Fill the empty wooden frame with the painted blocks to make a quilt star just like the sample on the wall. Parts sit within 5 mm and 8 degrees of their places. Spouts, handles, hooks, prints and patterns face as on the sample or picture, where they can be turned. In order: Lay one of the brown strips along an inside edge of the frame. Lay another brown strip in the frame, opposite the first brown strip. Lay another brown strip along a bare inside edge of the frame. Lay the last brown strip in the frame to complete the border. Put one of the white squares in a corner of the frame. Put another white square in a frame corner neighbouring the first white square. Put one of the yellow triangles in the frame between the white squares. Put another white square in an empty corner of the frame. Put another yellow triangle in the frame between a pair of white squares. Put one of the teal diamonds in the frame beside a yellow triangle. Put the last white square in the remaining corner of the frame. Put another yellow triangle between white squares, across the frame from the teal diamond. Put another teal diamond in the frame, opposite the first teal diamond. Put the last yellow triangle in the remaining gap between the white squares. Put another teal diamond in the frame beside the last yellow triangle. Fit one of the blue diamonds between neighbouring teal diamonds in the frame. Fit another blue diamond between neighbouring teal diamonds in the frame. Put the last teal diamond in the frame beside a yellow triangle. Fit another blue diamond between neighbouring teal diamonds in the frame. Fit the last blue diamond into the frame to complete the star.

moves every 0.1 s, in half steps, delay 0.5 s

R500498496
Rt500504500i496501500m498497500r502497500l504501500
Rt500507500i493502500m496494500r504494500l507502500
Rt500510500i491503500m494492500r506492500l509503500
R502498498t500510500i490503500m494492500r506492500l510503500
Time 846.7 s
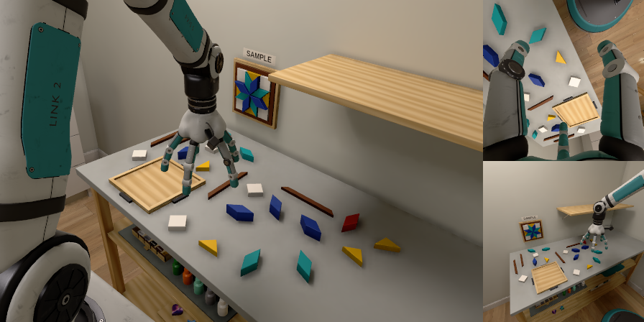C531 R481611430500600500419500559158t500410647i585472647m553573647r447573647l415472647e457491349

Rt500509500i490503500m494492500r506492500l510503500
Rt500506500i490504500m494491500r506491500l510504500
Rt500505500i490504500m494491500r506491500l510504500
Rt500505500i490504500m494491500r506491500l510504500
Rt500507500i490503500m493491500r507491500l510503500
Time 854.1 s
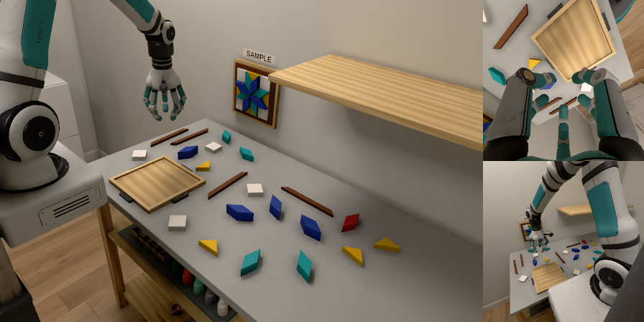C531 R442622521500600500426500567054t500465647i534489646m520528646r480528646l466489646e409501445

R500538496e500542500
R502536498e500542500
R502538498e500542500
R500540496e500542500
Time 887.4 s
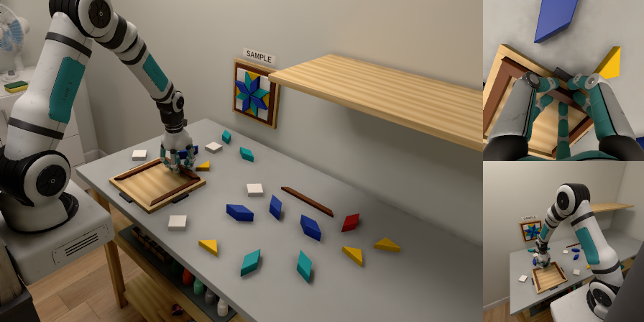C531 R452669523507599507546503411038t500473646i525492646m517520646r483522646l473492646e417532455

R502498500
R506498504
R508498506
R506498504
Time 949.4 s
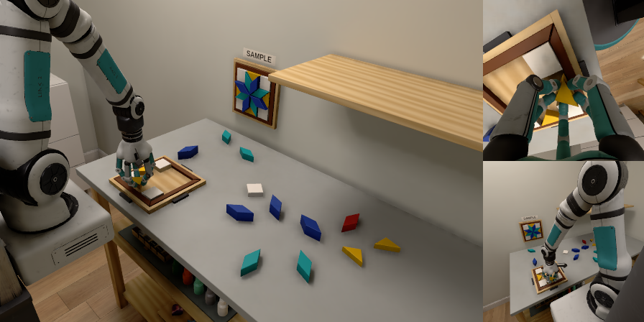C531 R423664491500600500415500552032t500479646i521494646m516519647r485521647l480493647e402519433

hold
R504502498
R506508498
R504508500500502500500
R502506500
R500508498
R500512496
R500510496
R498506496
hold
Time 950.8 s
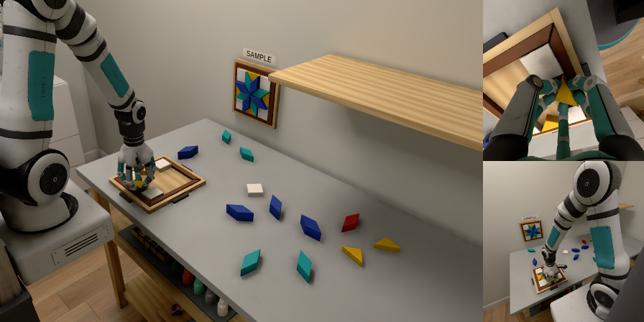C531 R424667491500600500415500553032t500479646i521494646m516519647r485521647l480493647e404521436

Rt500501500i499499500m498499500r501499500l501501500
Rt500499500i501500500m500501500r500501500l499500500
hold
Rt500499500i501500500m500501500r500501500l499500500
Rt500499500i501499500m500501500r500501500l499500500
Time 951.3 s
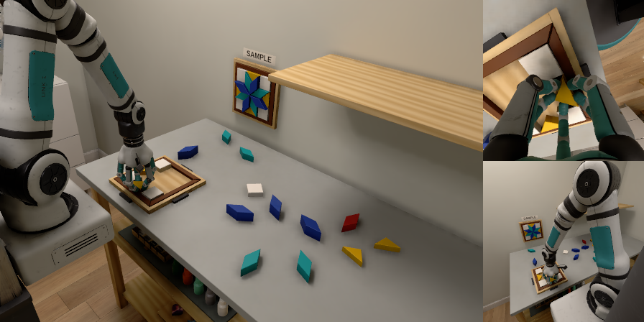C531 R423668490500600500415500553032t500479646i521494646m516519647r485521647l479493647e404521436

Rt500497500i503499500m501503500r498502500l497499500
Rm502503499r498502499
Rt500497500i502499500m501502500
Rt500498500m499500500r500500499l498500500
R500496498m498499500r501498500
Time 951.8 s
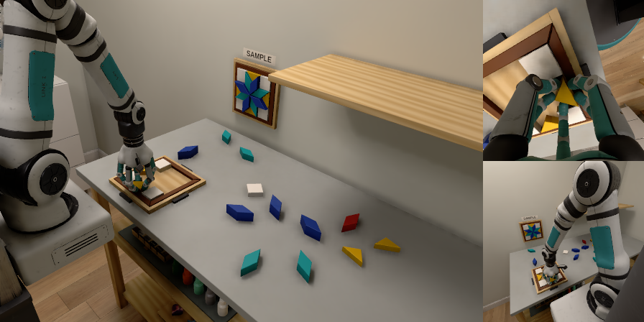C531 R423668490500600500415500553035t500478647i523494647m517520647r484523647l478492647e404521436

R504484494t500499500i500499500r502498500
R511472488t500498500i502499500m499500500r501499500l498499500
R539472466t500494500i505498500m502504500r498503500l495498500
R566480443t500492500i508497500m504506500r496506500l492498500
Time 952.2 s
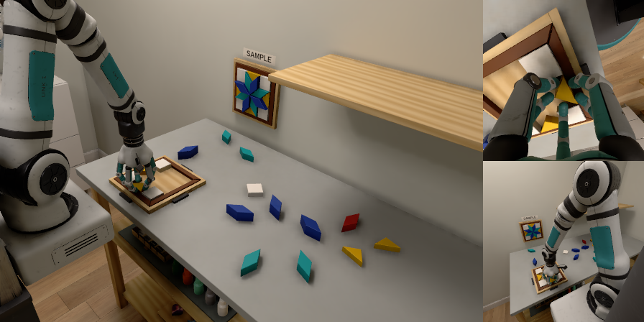C531 R423668490500600500415500553041t500474647i525493647m519523647r482524647l476492647e404521436

R583490430
R587496426500502498500l496499500
R589498426r499501500
R589498426
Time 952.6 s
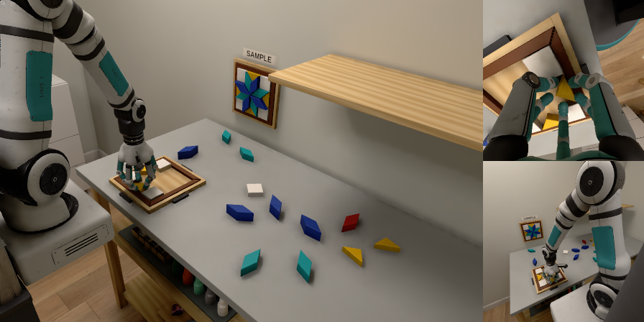C531 R425664489500600500415500553040t500473647i526492647m517522647r483523646l474491647e403519431

R589500426
R589500426498502500500
R589500426
R589500424
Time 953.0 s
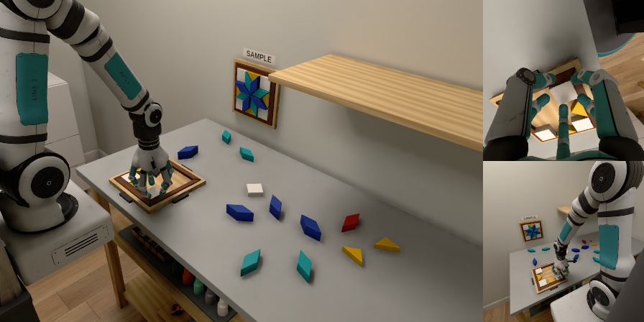C531 R443662474500600501416499554053t500465647i533489647m520528647r480528647l467490647e406518424

R589500424
R589498426500502498500
R587500426
R587500426498502498500
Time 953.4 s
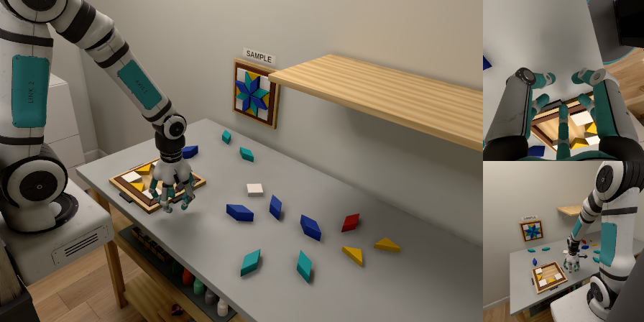C531 R459662461499600501416499555054t500465647i533489647m521528647r479528647l467489647e411518422

R589500426
R589500426
R585500428
R581498433498502498500
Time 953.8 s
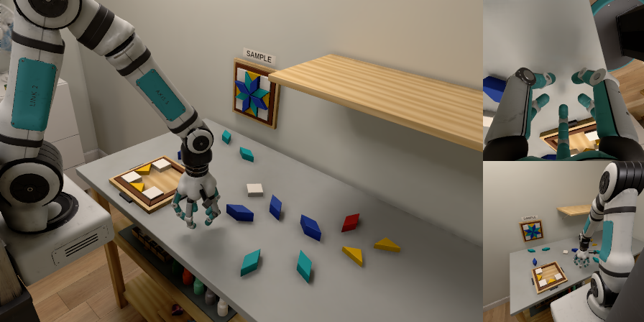C531 R480662443499600501417499556054t500465647i533489647m521528647r479528647l467489647e421521419

R570498441
R556500452
R533504471
R515506487
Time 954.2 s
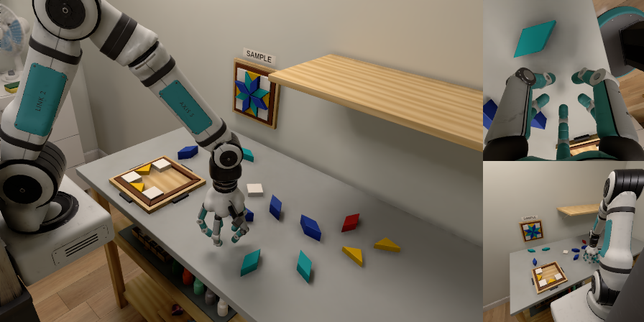C531 R499662428499600501417499556054t500465647i534489647m521528647r479528647l467489647e433525415

R504504496
hold
hold
hold
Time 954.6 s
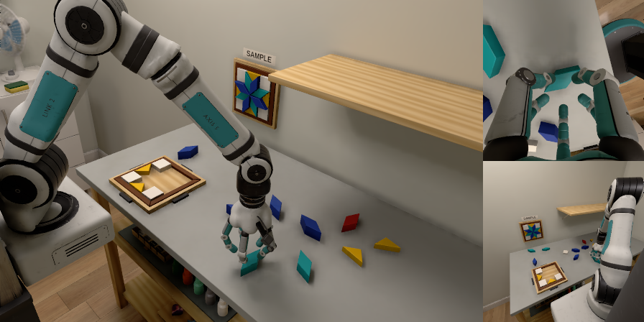C531 R513662416500600500418500557054t500465647i533489647m521528647r479528647l467489647e440529412

hold
hold
hold
R496498500
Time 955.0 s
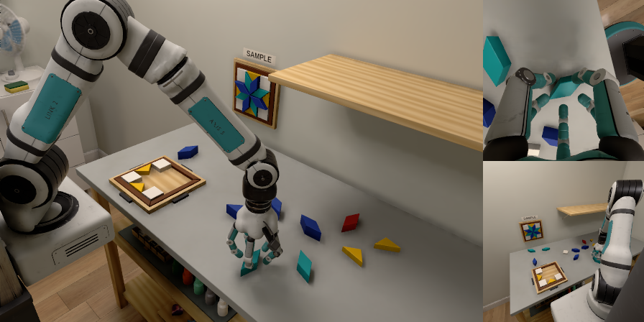C531 R514663415500600500418500557054t500465647i533489647m521528647r479528647l467489647e441529412

hold
R498498500
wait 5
R498506500
R498514500
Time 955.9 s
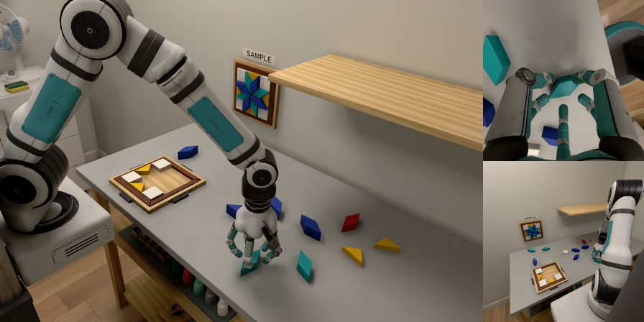C531 R514663416500600500418500557054t500465647i533489647m521528647r479528647l467489647e441529412

R498522500
R498524500
R500518500
R500512500
hold
R498500498
Rt500502500i498501500m499498500r501499500l502501500
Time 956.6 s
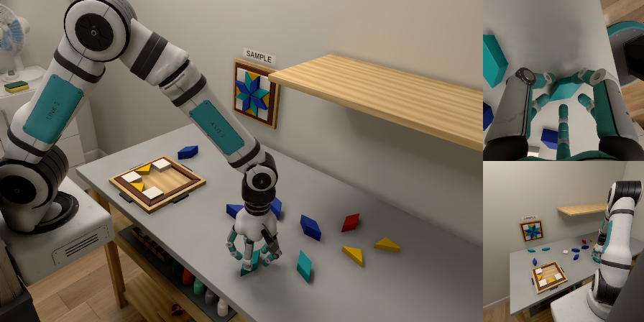C531 R513667416500600500418500557054t500465647i533489647m521528647r479528647l467489647e443531412

Rt500505500i495502500m497496500r503496500l505502500
Rt500505500
Rt500505500i495501500m496496500r503496500l505501500
Rt500505500i495501500m496496500r503496500l506501500
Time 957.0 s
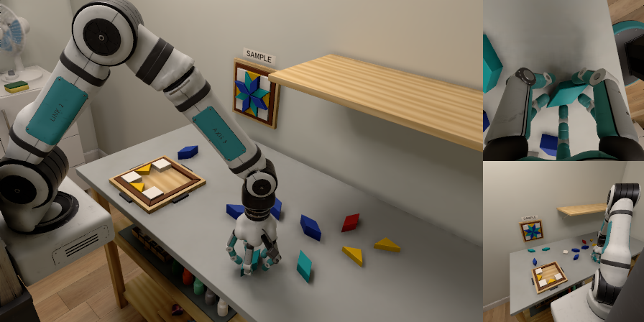C531 R514669416500600500418500557054t500465647i533489647m521528647r479528647l467489647e445532412

Rt500505500i495502500m498498500r501498500l501500500
Rt500505500i500501500m500500499r500500499
Rt500505500m500500499r500500499
Rt500505500i501500499l500501499
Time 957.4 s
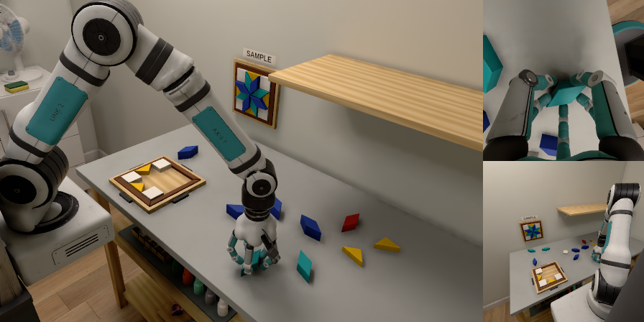C531 R514669416500600500418500557045t500470647i529491647m518525647r482525647l471491647e445532412

Rt500505500
Rt500505500
hold
Rt500503498i495502498m497495498r503496498l505502498
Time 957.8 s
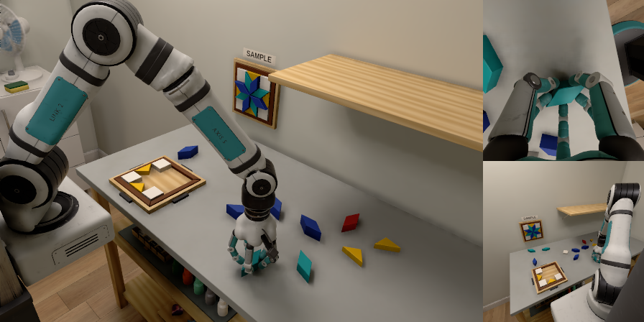C531 R514669416500600500418500557040t500476647i528490647m517524647r482525647l472490647e445532412

Rm496494498r503495498
R498496500
R498482500
R494464504i498502499m497496498l502502499
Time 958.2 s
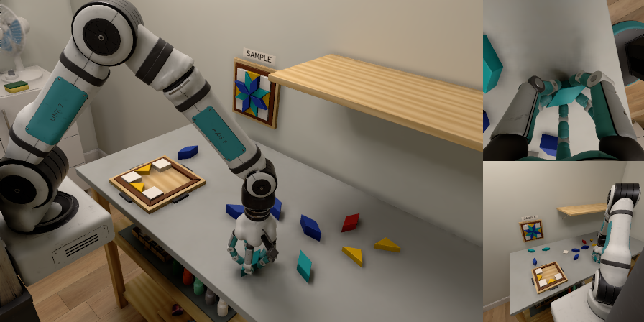C531 R514669416500600500418500557038t500481647i528490647m518525647r482525647l472491647e445532412

R475450519
R456446540502496500500
R434462559500494502500
R423482571500494502500
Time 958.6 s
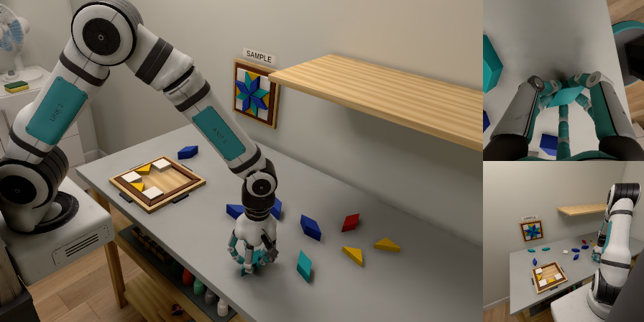C531 R514668416500600500418500557037t500481646i526491646m517524647r482524646l474491646e444531412

R417496578500492500500
R417498578502492500500m497495498l502503500
R417500576502492500500
R417498576500494502500
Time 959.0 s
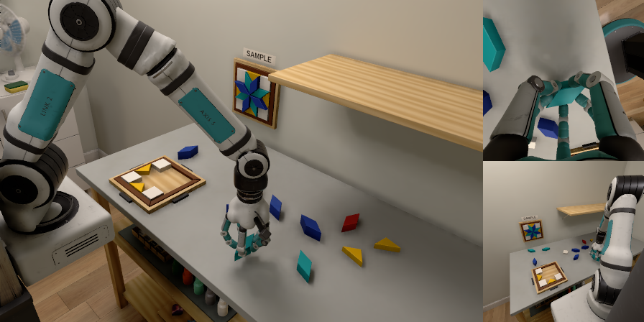C531 R505659424500600500417500555037t500481646i526491646m517524647r482524646l474491646e433525414

R417498576500494502500
R419498577502492500500
R419500577502492500500
R417500576502492502500i499503500l502504499
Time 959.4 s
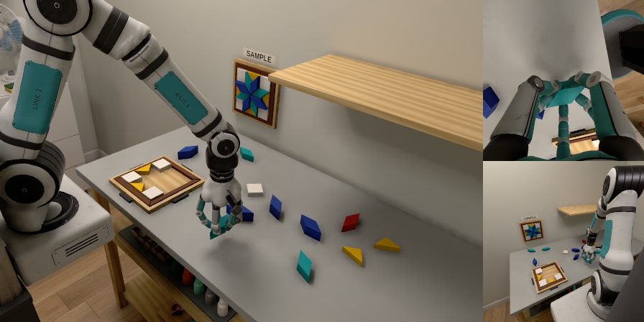C531 R488658440501600500413501550037t500481646i526491646m517524647r482524646l474491646e422521419

R417498576502492502500
R419498575502494502500
R419498577502494502500
R419498577502492502500
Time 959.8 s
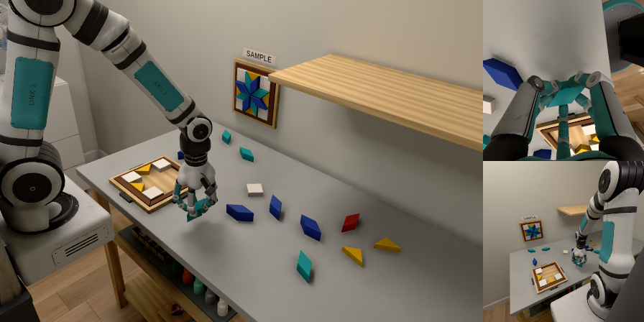C531 R470658457501600500411501546037t500481646i526491646m517524647r482524646l474491647e413519421

R421498575502492502500
R425498573500494502500
R435498563500494502500
R448500550502494502500
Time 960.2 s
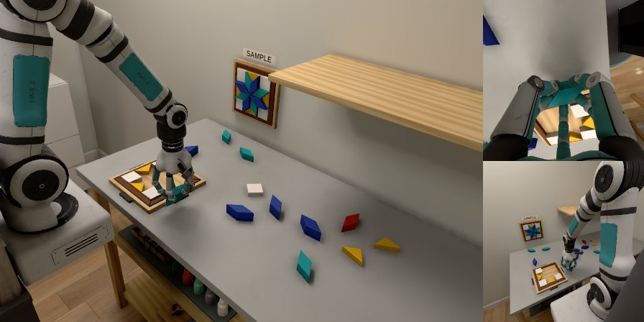C531 R453658473500600500409501541037t500481646i526491646m517524647r482525646l474492647e408518424

R469504529
R487506513
R496504504
hold
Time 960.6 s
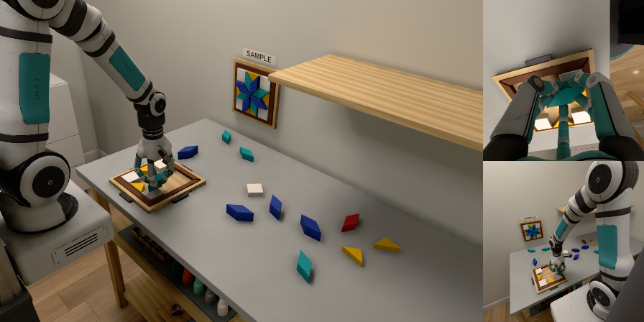C531 R436658489500600499407501536037t500481646i526491646m517524647r482525646l474492647e405519430

hold
hold
hold
hold
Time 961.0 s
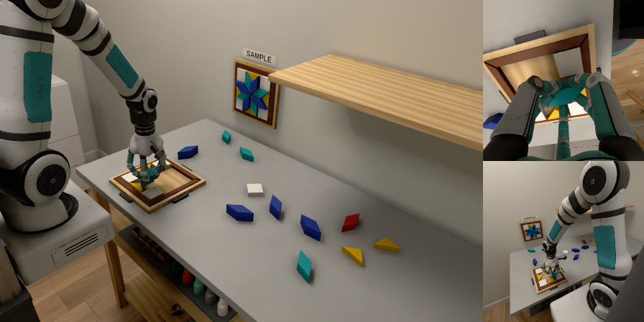C531 R432659493500600500406500535037t500481646i526491646m517524647r482525646l474492647e404520432

R502498496
R504498496
hold
hold
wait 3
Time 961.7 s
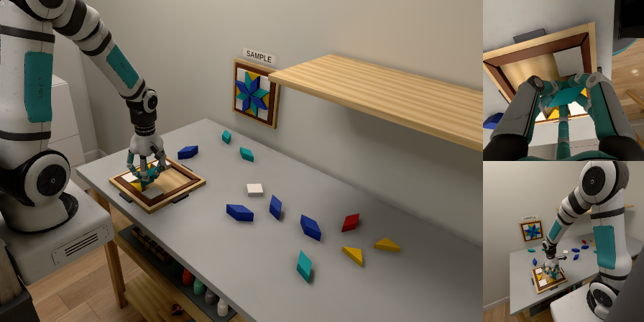C531 R432659493500600500406500535037t500481646i526491646m517524647r482525646l474492647e405520432

hold
R500504500500502500500t500501500i498503499r502496499l503503498
R500508500
R502508500
R502506498t500502499i499503499r502495498
R500510498
R500518498
R500520496
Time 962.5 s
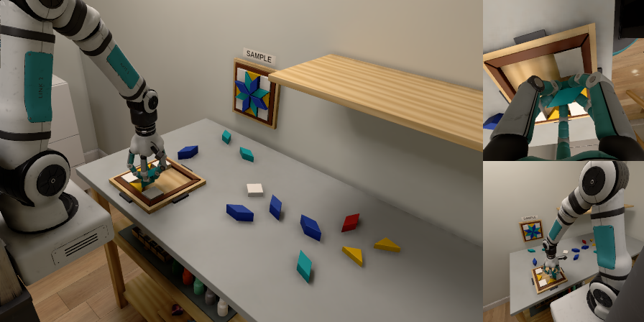C531 R432660493500600500407500536037t500481647i526491646m517524647r482525646l474492646e405520433

R500518494
R498512492
Rl502503499
R500500496
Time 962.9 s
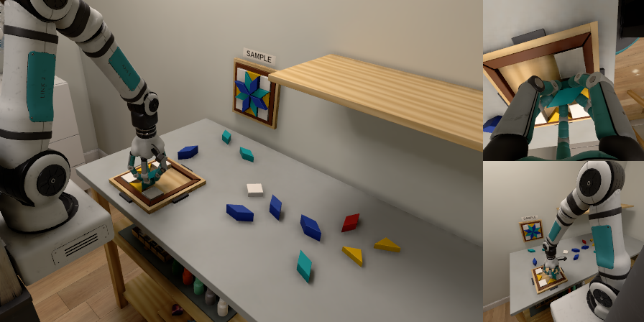C531 R432662494500600500407500536037t500481646i526491646m517524647r482525646l474491646e406521436

hold
hold
hold
Rt500501499i499502499m499498499r501498499l501502499
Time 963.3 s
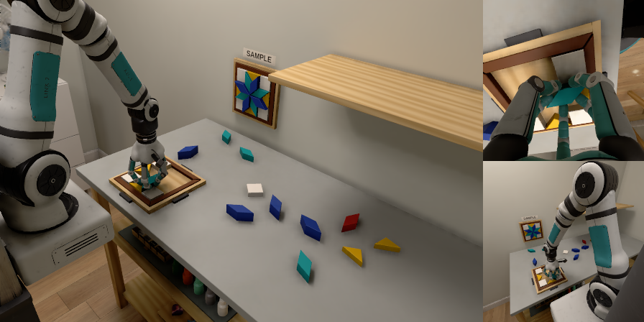C531 R432666493500600500407500536037t500481646i526491646m517524647r482524646l474491646e407522438

Rt500501500i499500500m500499500r500499500l501500500
Rt500499500i501500500m500501500r500501500l499500500
Rr499501500l499500500
Rt500498500i502500500m501501500l498500500
Rt500498500i502500500r499501500
Rt500497500i503499500m502502500r498502500l497499500
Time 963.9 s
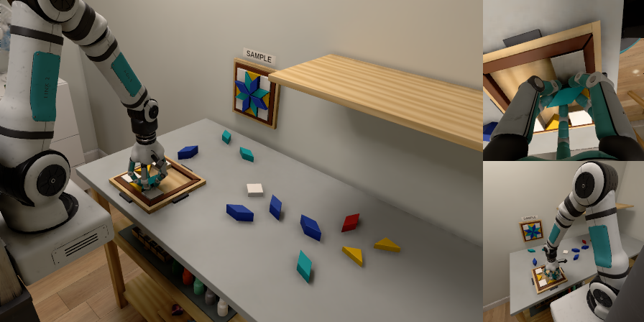C531 R432666493500600500407500536037t500481646i526491646m517525647r482525646l474491646e407522438

Rt500496500
Rt500494500m501500500r499501500l499500500
Rt500494500i500500501m500499499r501499500
R502490498t500496500i499501500m499498499l501501500
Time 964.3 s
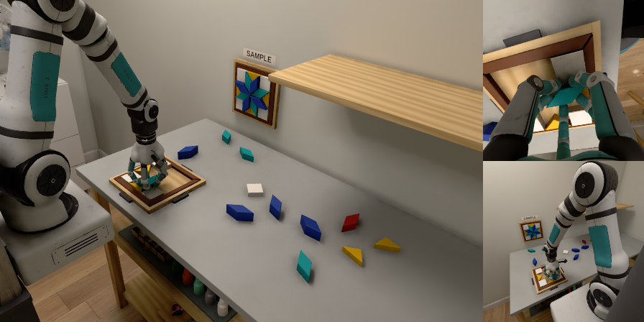C531 R432666493500600500407500536040t500479647i528491646m518526647r481526647l473491646e407522438

R504478498i498501500m498497500r502498500l502501500
R526472499500496500500t500495500i503499500m501502500r498502500l497499500
R560478499500490500500t500492500i506498500m504505500r496505500l493498500
R590486502500486500500t500490500i509497500m506508500r494508500l490497500
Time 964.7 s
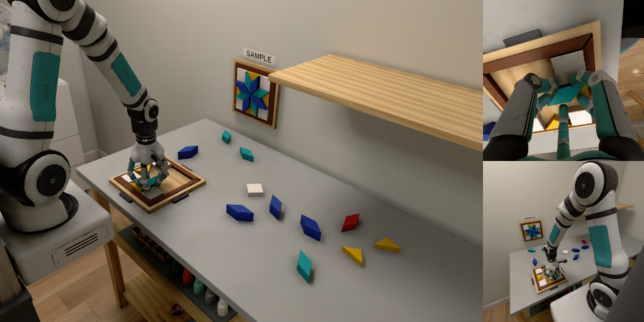C531 R432666493500600500407500536047t500474647i530490646m519527647r480528647l471490646e407522438

R602494502500484500500m504505500r496505500
R606498504500484498500r498502500
R606498504500484498500r500499500
R606498502500484498500r501499500
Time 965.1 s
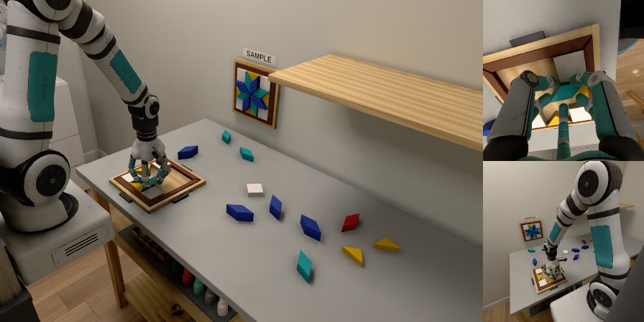C531 R434663493500600500406500535047t500470647i529490646m518525647r481527647l472491646e407521435

R606498502500484498500
R604498502500482498500
R604498504500482498500
R604498502500484500500
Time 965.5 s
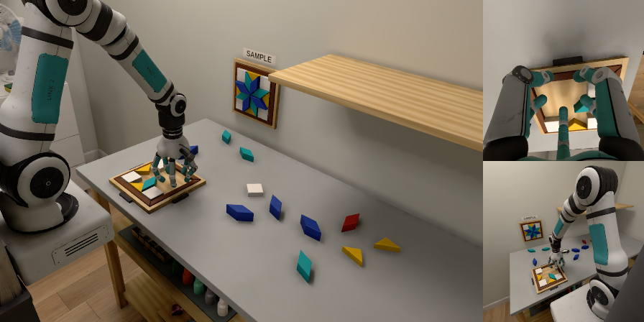C531 R458661494500600500403500522064t500461647i538488646m523532647r476533647l462488646e417524439

R606498502502484500500
R604498502502484498500
R598500502500484498500
R584504502500486498500
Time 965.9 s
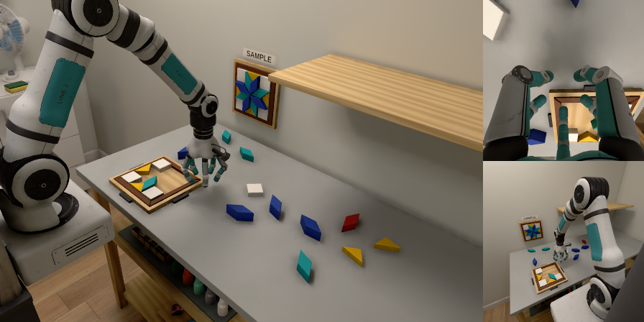C531 R480661495500600500400500510063t500460647i538487646m523532647r477532647l462488646e429530443

R568510501500490498500
R544514500500492498500
R520516499
R506512500
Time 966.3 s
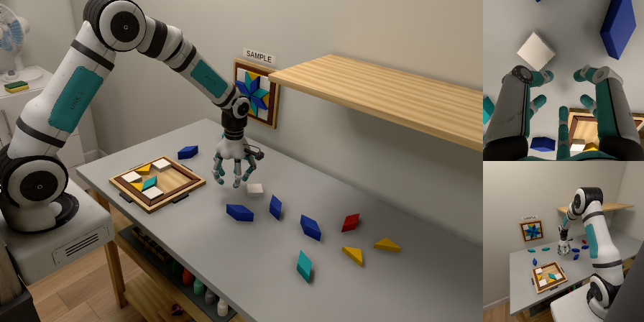C531 R500661496499600500400499499063t500460647i538487646m523532647r477532647l462488646e438536445

R500506498
hold
hold
hold
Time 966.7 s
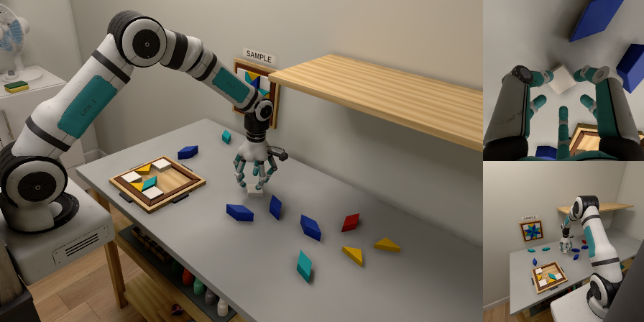C531 R516664496500600500401500490063t500460647i538487646m523532647r477532647l462488646e447544447

hold
hold
R498498500
hold
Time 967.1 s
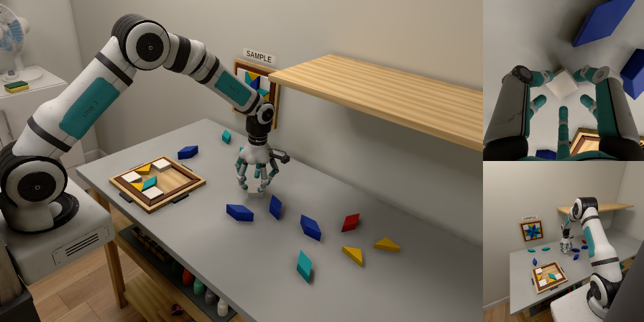C531 R516665496500600500400500490063t500460647i538487646m523532647r477532647l462488646e447545447

R498498498
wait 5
R500506500
R500514500
R500522498500502500500
R500524498
R500520498
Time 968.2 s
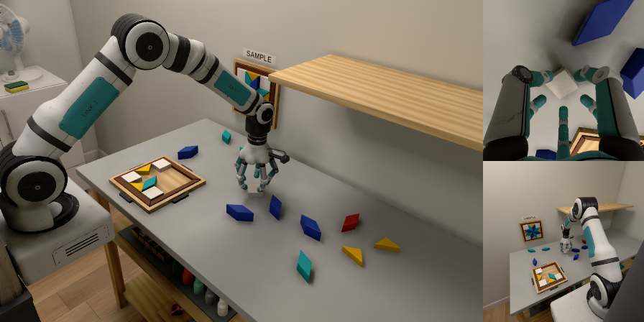C531 R516665496500600500400500490063t500460647i538487646m523532647r477532647l462488646e447545447

R500512498
hold
hold
Rt500502500i499501500m499499500r501499500l501500500
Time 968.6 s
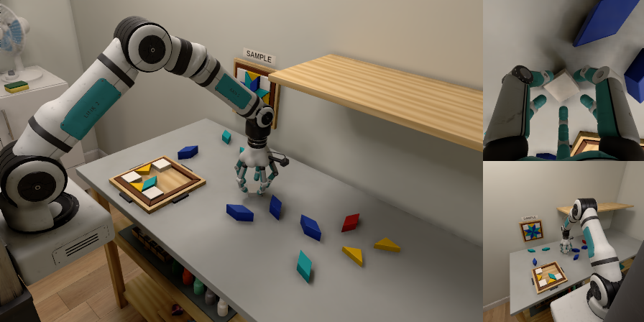C531 R516670496500600500400500491063t500460647i538487646m523532647r477532647l462488646e449547448

Rt500505500i496502500m497496500r503496500l504501500
Rt500505500
Rt500505500i495501500m497496500r503496500l504501500
Rt500505500i495501500m497496500r503496500l504501500
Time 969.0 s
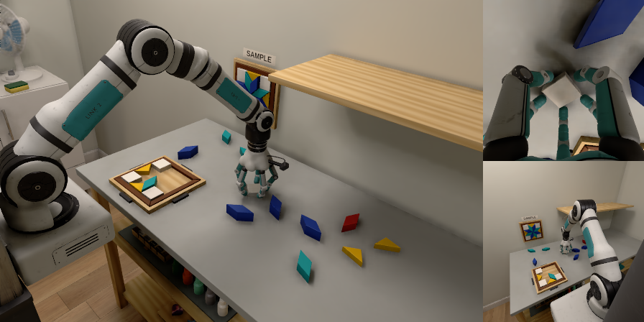C531 R516671496500600500400500491063t500461647i538488646m523532647r477532647l462488646e449548449

Rt500500499i495501500m497496500r501498500l504501500
Ri496501500m501500500r500500499l504501500
Rt500500499i495502500m501500499r500500499l499500500
Rt500502500i499501499m498497499r502497499l501501499
Rt500504499i496501498m495494498r504494498l504502498
